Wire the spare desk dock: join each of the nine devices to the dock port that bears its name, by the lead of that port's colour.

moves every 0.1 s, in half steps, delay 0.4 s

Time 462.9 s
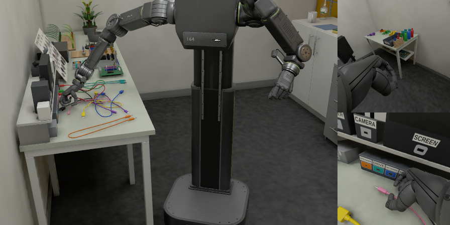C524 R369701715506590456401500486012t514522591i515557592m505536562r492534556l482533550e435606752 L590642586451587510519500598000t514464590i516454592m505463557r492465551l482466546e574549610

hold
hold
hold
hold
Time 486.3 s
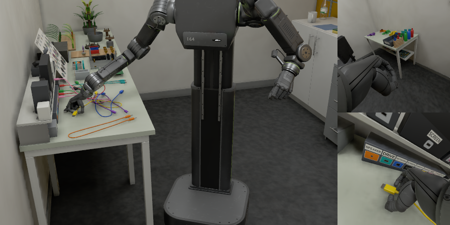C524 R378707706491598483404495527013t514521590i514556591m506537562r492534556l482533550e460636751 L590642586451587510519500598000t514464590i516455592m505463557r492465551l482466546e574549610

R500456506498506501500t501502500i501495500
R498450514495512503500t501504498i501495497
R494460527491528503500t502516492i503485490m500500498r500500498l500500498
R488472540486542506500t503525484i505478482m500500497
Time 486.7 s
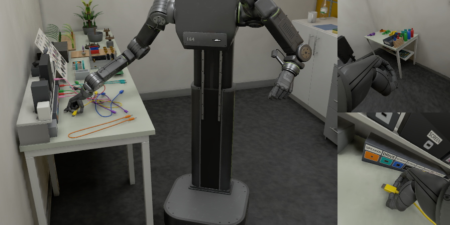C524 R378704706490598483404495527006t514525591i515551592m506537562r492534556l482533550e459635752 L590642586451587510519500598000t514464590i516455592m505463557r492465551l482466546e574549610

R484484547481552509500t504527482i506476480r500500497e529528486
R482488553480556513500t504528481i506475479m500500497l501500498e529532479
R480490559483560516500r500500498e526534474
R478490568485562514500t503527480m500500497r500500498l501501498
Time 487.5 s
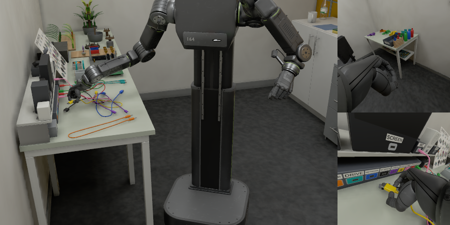C524 R371695722468592477434496575004t516527591i515550592m506537557r492534551l483533546e467641750 L591642586451587510519500598000t514464590i516455592m505463557r492465551l482466546e574549610

R464514564500542506500
R467530540501532504500i507474477m500501498r500501498l500501499
R472540517501520502500
R480536504502512501500
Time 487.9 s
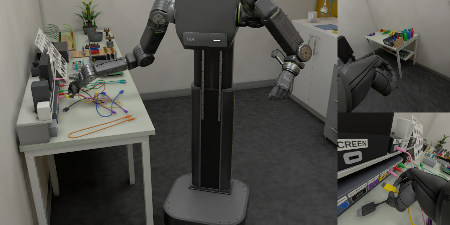C524 R363695738456589487463496593004t516527591i515550592m506537555r492534549l482533544e464644744 L590642586451587510519500598000t514464590i516455592m505463557r492465551l482466546e574549610

R488524499
R496512499500504500500
R500504500
hold
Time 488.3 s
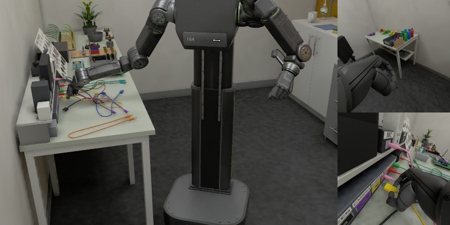C524 R359701741454588492474495597004t516527591i515550592m506538553r492535548l482534543e457645736 L590642586451587510519500598000t514464590i516455592m505463557r492465551l482466546e574549610

hold
hold
R498498499504496501500
R495496496506494500500
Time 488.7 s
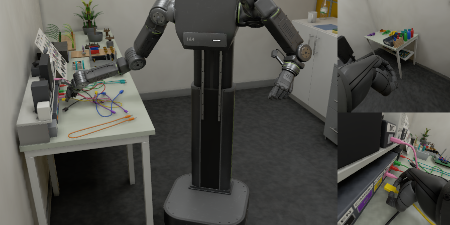C524 R358703741454589493476495597004t516527591i515550592m506538553r492535548l482534543e456645734 L590642586451587510519500598000t514464590i516455592m505463557r492465551l482466546e574549610

R495496496506494500500e491492503
R496496499504496499500
hold
Rt502523484r500501499l500501499
hold
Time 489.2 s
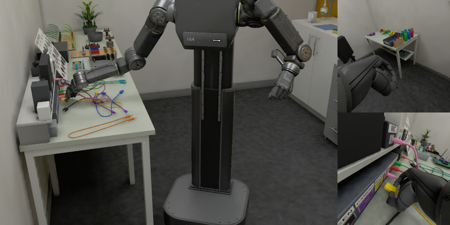C524 R357703741454589494474493596004t516528591i515550592m506538553r492535548l482534543e455644734 L590642586451587510519500598000t514464590i516455592m505463557r492465551l482466546e574549610

hold
hold
hold
hold
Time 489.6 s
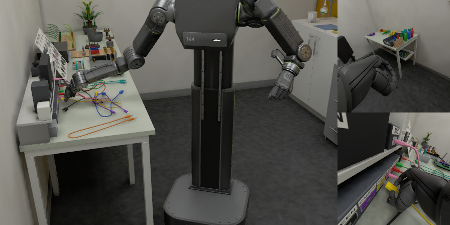C524 R357702741455589495473492596003t515529589i515551592m506538553r492535547l482535543e454643735 L590642586451587510519500598000t514464590i516455592m505463557r492465551l482466546e574549610

R502502501504502499500
R502504499511506497500
R501506498520510496500
R501506498525514495500t502523485i507473476
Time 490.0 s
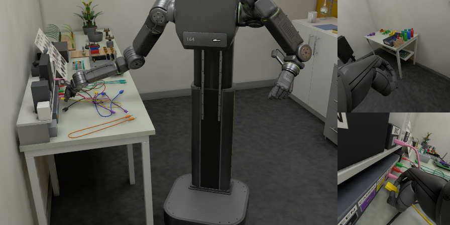C524 R357702741455589495473492596003t515529589i515551592m506538553r492536547l482535542e454643735 L590642586451587510519500598000t514464590i516455592m505463557r492465551l482466546e574549610

R501506498523512494500
R502504499516510496500 Li500501499
R502500501509506498500
R502498501504504499500
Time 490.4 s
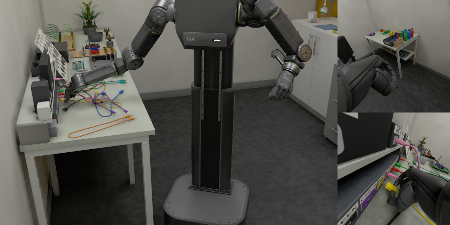C524 R357704741457590509479481596002t514529589i515550592m506538553r492536547l482535542e451643730 L590642586451587510519500598000t514464590i516455592m505463557r492465551l482466546e574549610

Li500502499
hold
hold
hold
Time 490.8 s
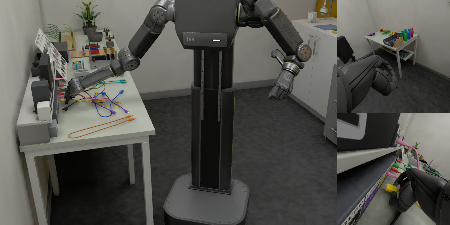C524 R357705741459590515482475595002t511529589i515550591m506538553r492536547l482535542e448643726 L590642586451587510519500598000t514464590i516454592m505463557r492465551l482466546e574549610

hold
Rt508522487
hold
Rt508520489i506476480
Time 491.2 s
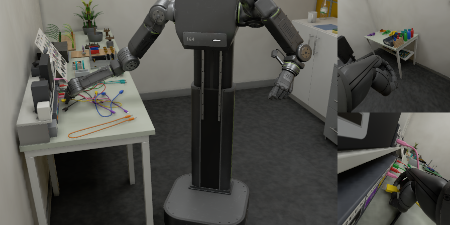C524 R357705741459590516482475595002t510530588i515550591m506538553r492536547l482535542e448643726 L590642586451587510519500598000t514464590i516454591m505463557r492465551l482466546e574549610

Rt507516492i505479484m500500499
R503500503498498501500t506512495i504482488
R505498504491496502500t505510496i503485490
R507498506484494504500t504510496i503487492
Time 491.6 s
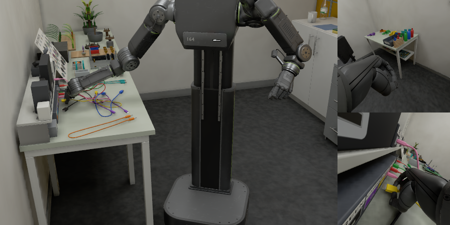C524 R357705741459590516482475595002t511529589i515550591m506538553r492536547l482535542e448643726 L590642586451587510519500598000t514464590i516454591m505463557r492465551l482466546e574549610

R508496507478492504500t502510496i502489493
R508496509475492505500t501509496i502490494
R508496509475492505500i501491494
R507496506480494504500t501508497i499491495
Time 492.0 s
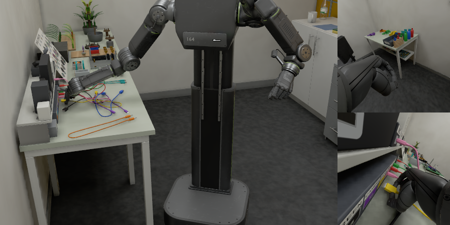C524 R357705741458590511480479596005t514526591i515548591m506538552r492536547l482535542e450643728 L590642586451587510519500598000t514464590i516454591m505463557r492465551l482466546e574549610

Rt502508497
Ri502492496
hold
hold
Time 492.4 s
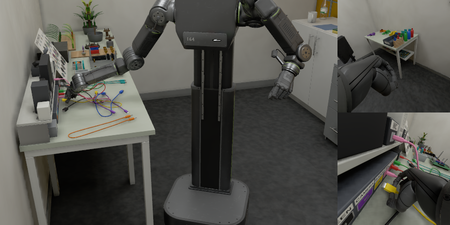C524 R358704741456590496476493597005t514525591i515548591m506538552r492536547l482535542e454644734 L590642586451587510519500598000t514464590i516454591m505463557r492465551l482466546e574549610

hold
hold
hold
hold
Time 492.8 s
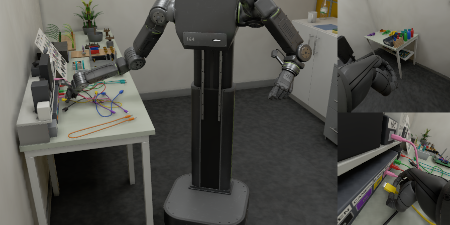C524 R358704741455589494476495597005t515525591i517548591m506538552r492536547l482535542e455644734 L590642586451587510519500598000t514464590i516454591m505463557r492465551l482466546e574549610

R500498500495502496500
R498498499492506493500
R496500501488510490500
R494502500485514487500
R496500499487512488500
R496498499491510489500
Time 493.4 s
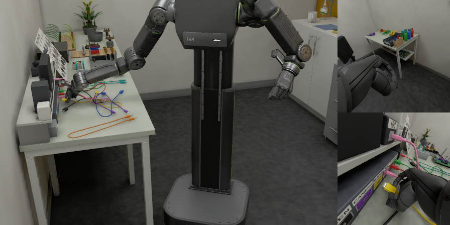C524 R358704741456590493476496597005t515525591i517548591m506538552r492536547l482535542e454644734 L590642586451587510519500598000t514464590i516454591m505463557r492465551l482466546e574549610

R500498500493504494500
R500498500497502497500
Ri500493496
hold
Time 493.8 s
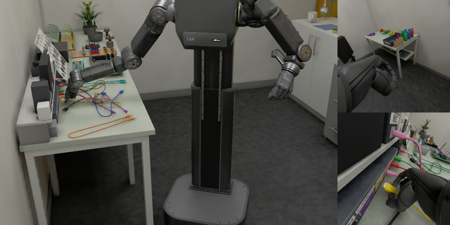C524 R357705741462592489484506598005t515525591i517548591m506538552r492536547l482535542e450642731 L590642586451587510519500598000t514464590i516454591m505463557r492465551l482466546e574549610

hold
R500498500
R498498501
R496498501
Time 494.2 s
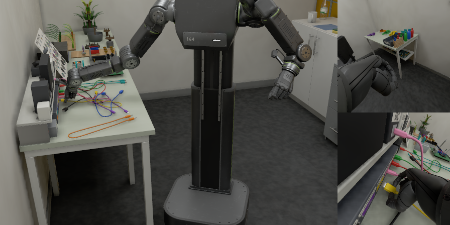C524 R357705741464593487485508599005t515525591i516548591m506538552r492536547l482535542e449642731 L590642586451587510519500598000t514464590i516454591m505463557r492465551l482466546e574549610

R496498501
R496498499
R496496499
R496492499499500502500
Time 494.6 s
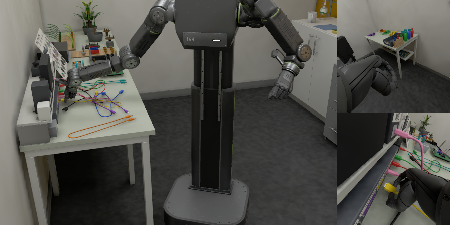C524 R356705741464593487485508599005t515525591i516548591m506538552r492536547l482535542e448641730 L590642586451587510519500598000t514464590i516454591m505463557r492465551l482466546e574549610

R494490500
hold
hold
R496496499
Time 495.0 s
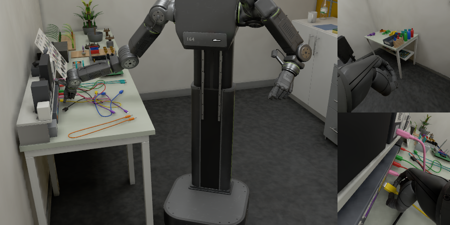C524 R356705740464592487485508599005t514525591i516549591m506538552r492536547l482535542e448641730 L591642586451587510519500598000t514464590i516454591m505463557r492465551l482466546e574549610

hold
hold
R501496502
R506496502t503509496i500493497
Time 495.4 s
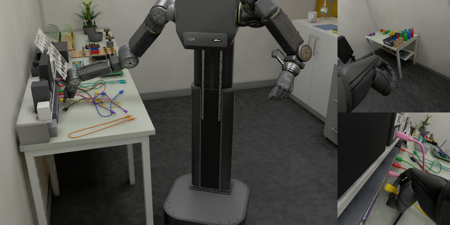C524 R355704740464592487485508599005t514525591i516549591m506538552r492536547l482535542e447641730 L591642586451587510519500598000t514464590i516454591m505463557r492465551l482466546e574549610

R508496502500496500500
R506498502500494500500
R506498502500494500500
R504498501
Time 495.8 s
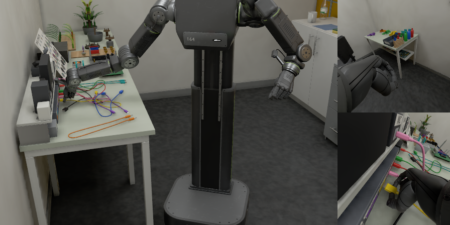C524 R356704740463592487485508599005t514525591i516549591m506538552r492536547l482535542e448641730 L591642586451587510519500598000t514464590i516454591m505463557r492465551l482466546e574549610

hold
hold
Rt501511495i502490495m500500501l500500501
Rt502518490i504484489m500500502r500500501
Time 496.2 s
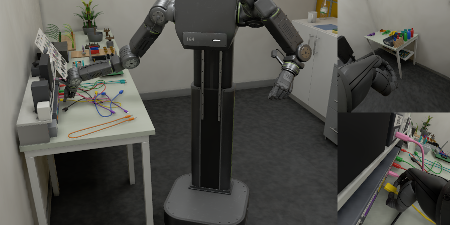C524 R356704740464592486482508598005t516526590i515549592m506538552r492536547l482535542e449642731 L590642586451587510519500598000t514464590i516454591m505463557r492465551l482466546e574549610

Rt503525484i506478483
hold
Rt503525483i505478483m500500499r499500499
hold
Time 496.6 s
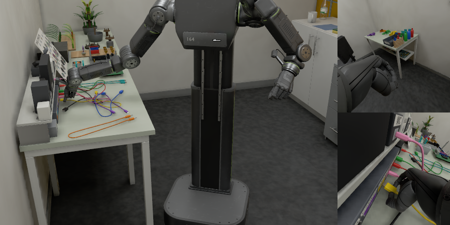C524 R356704740464592486482508598005t516526590i515549591m506538553r492536547l482535543e449642731 L590642586451587510519500598000t514464590i516454591m505463557r492465551l482466546e574549610

Rt503525483r500501499
R502498501501500498500
R502498501506494495500
R502498501511488493500
R504498501512486493500
R503496503512488493500
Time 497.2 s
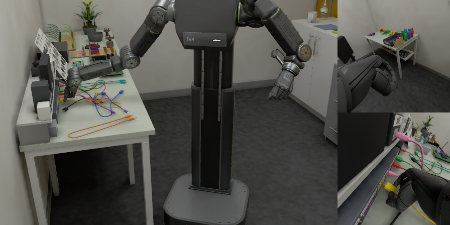C524 R356704740464592486482508598004t516527590i516548591m506538553r491536547l481535543e449642731 L590642586451587510519500598000t514464590i516454591m505463557r492465551l482466546e574549610

R503496503509492497500
hold
R502498501502498499500
hold
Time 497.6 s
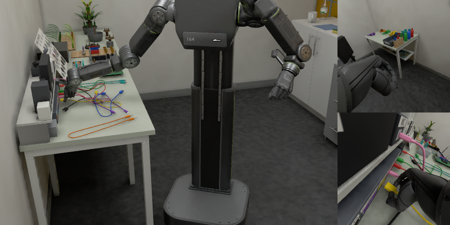C524 R357704741469594490476503597004t516527590i516549591m506538553r492536547l481535543e449641732 L590642586451587510519500598000t514464590i516454591m505463557r492465551l482466546e574549610

hold
hold
R502500501499502502500
R502500501501502504500
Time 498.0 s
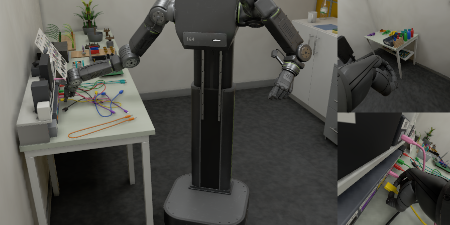C524 R357704741471595492473500596004t516527590i516549591m506538553r492536547l481535543e448641732 L590642586451587510519500598000t514464590i516454591m505463557r492465551l482466546e574549610

R502502499
R500500500
R498498499
R496498501
R496498499
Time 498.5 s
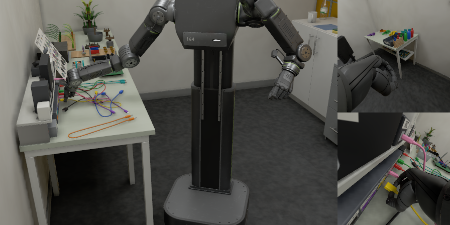C524 R357704741470595493474499597004t516527590i516549591m506538553r492536547l481535543e449641732 L590642586451587510519500598000t514464590i516454591m505463557r492465551l482466546e574549610

R496498499
R494496498
R494496498499500502500
R494496498
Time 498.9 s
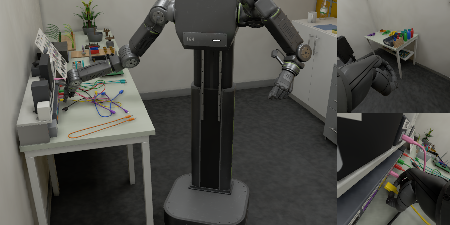C524 R356704740469595493474499597003t516527590i516549591m506538553r492536547l481535543e448641731 L590642586451587510519500598000t514464590i516454591m505463557r492465551l482466546e574549610

hold
hold
R498496499499500504500
R498494499498500508500
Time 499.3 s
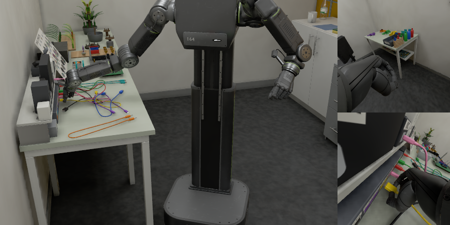C524 R355704740469595493474499597003t515527590i515549591m506538553r492536547l481535543e447640730 L591642586451587510519500598000t514464590i516454591m505463557r492465551l482466546e574549610

R498492499497500510500
R498490499497500512500
R498492499497500510500
R498494499498500508500
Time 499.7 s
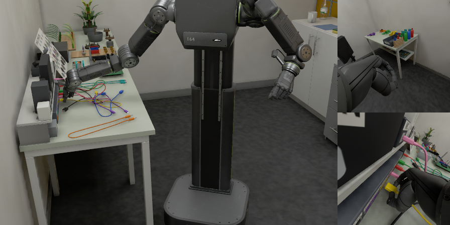C524 R355704740467594492475499597003t515527590i515549591m506538553r492536547l481535543e448641731 L591642586451587510519500598000t514464590i516454591m505463557r492465551l482466546e574549610

hold
R497496497
R493496496
hold
